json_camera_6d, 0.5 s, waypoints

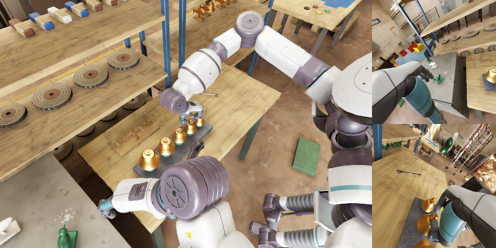R 26 -13 1134, -2 64 77, 83 -41 37, 11, tips 24 36 133, 26 81 135, 9 54 91. L -105 207 545, -3 63 78, 99 9 -4, 119, tips 21 14 152, 30 -130 154, 6 -130 154. Base. Camera 992, 3 -64 -77
{"right": {"position": [0.026, -0.013, 1.134], "rotation": [-0.557, -0.645, 0.523, 0.830, -0.415, 0.373], "gripper": 0.011, "thumb": [0.024, 0.036, 0.133], "index": [0.026, 0.081, 0.135], "middle": [0.009, 0.054, 0.091]}, "left": {"position": [-0.105, 0.207, 0.545], "rotation": [0.100, -0.771, 0.629, 0.995, 0.095, -0.043], "gripper": 0.119, "thumb": [0.021, 0.014, 0.152], "index": [0.030, -0.130, 0.154], "middle": [0.006, -0.130, 0.154]}, "base": [0.000, 0.000, 0.000]}

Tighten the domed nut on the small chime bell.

{"right": {"position": [0.026, -0.013, 1.134], "rotation": [-0.985, -0.151, 0.086, 0.171, -0.760, 0.626], "gripper": 0.011, "thumb": [0.024, 0.036, 0.133], "index": [0.025, 0.080, 0.135], "middle": [0.009, 0.054, 0.093]}, "left": {"position": [-0.104, 0.208, 0.545], "rotation": [0.100, -0.771, 0.629, 0.995, 0.095, -0.042], "gripper": 0.119, "thumb": [0.021, 0.014, 0.152], "index": [0.030, -0.130, 0.154], "middle": [0.006, -0.130, 0.154]}, "base": [0.000, 0.000, 0.000]}
